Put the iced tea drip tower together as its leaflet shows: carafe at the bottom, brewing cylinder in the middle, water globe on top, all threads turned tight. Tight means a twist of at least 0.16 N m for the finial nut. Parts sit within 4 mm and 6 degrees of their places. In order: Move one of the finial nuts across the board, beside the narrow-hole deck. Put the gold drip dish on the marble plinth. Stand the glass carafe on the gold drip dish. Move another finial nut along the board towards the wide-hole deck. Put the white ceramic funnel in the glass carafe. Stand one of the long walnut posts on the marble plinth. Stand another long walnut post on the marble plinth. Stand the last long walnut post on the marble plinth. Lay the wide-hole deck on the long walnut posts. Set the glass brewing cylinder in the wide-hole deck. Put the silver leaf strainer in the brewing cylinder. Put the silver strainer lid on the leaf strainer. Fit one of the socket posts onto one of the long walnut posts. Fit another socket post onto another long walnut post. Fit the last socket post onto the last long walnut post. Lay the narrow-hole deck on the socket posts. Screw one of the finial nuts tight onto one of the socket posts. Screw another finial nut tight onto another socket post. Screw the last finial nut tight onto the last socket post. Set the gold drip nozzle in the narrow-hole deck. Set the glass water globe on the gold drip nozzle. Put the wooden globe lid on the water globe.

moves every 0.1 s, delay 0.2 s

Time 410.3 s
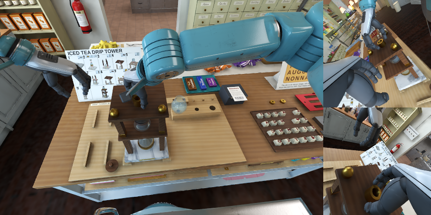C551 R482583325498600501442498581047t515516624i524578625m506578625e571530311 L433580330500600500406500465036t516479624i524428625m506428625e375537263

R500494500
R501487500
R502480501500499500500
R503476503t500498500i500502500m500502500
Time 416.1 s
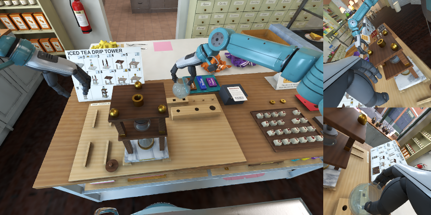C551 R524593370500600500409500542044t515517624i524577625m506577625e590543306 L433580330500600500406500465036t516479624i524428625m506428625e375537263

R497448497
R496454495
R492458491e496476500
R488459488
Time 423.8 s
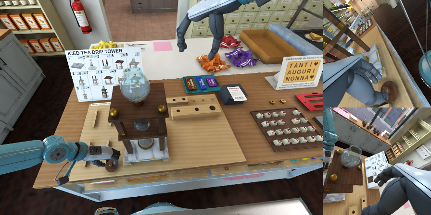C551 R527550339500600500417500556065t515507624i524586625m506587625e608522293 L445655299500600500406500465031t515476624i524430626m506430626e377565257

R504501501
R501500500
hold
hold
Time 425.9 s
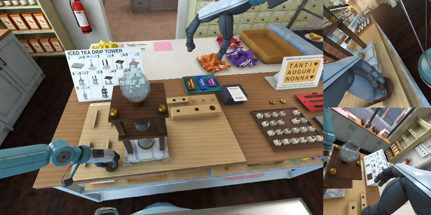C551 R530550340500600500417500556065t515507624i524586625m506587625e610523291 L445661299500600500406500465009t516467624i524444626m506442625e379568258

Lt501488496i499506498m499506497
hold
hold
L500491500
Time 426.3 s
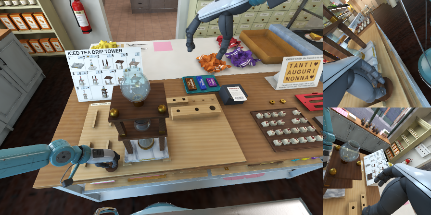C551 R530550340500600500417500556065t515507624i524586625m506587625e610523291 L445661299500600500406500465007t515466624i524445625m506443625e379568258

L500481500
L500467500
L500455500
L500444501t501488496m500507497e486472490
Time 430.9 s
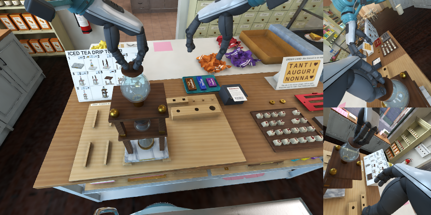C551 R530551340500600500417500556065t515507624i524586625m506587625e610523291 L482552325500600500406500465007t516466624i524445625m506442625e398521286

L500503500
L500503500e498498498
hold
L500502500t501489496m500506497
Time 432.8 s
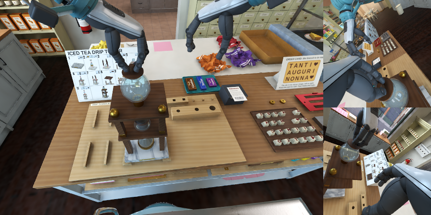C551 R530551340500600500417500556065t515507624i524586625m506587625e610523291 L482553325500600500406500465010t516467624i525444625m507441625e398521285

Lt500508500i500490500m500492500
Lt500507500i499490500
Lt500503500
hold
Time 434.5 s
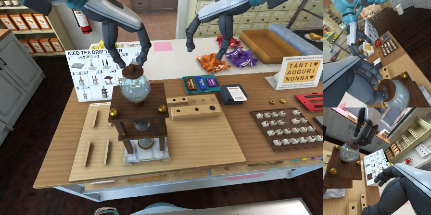C551 R530551340500600500417500556065t515507624i524586625m506587625e610523291 L482547325500600500406500465027t515474624i524432625m506432625e399518285

L483489502t500517500i500484500m500483500
L478494503t500516500i500485500m500485500
L472498503t500510500
L467501503e481506486
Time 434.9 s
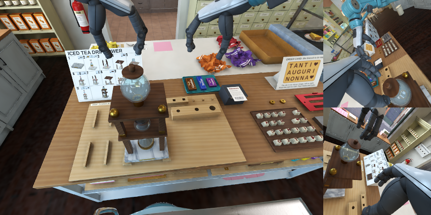C551 R530551340500600500417500556065t515507624i524586625m506587625e610523291 L476542326500600500406500465061t515491625i524415626m507415626e396518283

L462505504e480506484
L458508505
L456510505500501500500
L457511505
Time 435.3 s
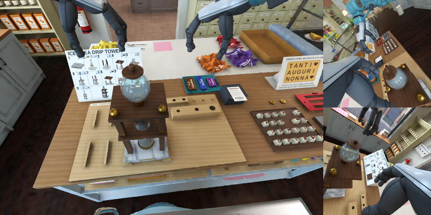C551 R530551340500600500417500556065t515507624i524586625m506587625e610523291 L459543328500600500406500465075t515498625i524408626m507408625e387521277

L459512504
L464510504
L469509503
L475508503e493501490
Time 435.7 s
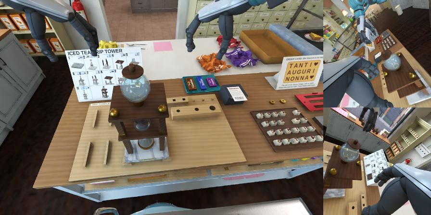C551 R530551340500600500417500556065t515507624i524586625m506587625e610523291 L444548329500600500406500465075t515498625i524408626m507408625e381527270

L481506502e495500493
L488503502
L494502501
hold
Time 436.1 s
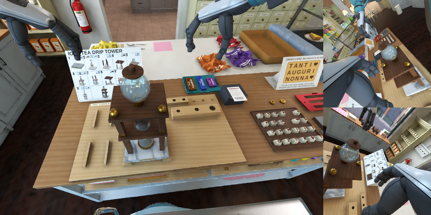C551 R530551340500600500417500556065t515507624i524586625m506587625e610523292 L433551331500600500406500465075t515498625i524408626m507408625e378528267

hold
hold
hold
hold
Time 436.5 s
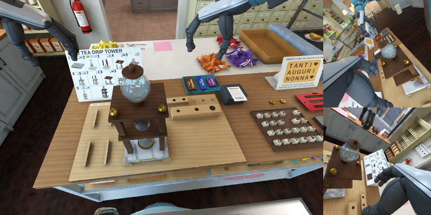C551 R530551340500600500417500556065t515507624i524586625m506587625e610523291 L433551331500600500406500465075t515498625i524408626m507408625e378528267

hold
hold
hold
hold
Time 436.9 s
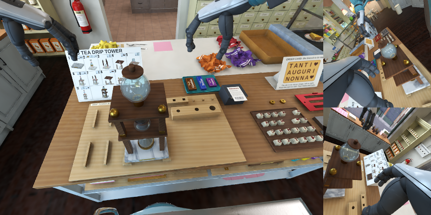C551 R530551340500600500417500556065t515507624i524586625m506587625e610523291 L433551331500600500406500465075t515498625i524408626m507408625e378528267

hold
hold
hold
hold
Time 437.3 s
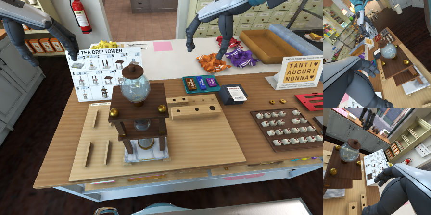C551 R530551340500600500417500556065t515507624i524586625m506587625e610523291 L433551331500600500406500465075t515498625i524408626m507408625e378528267

done
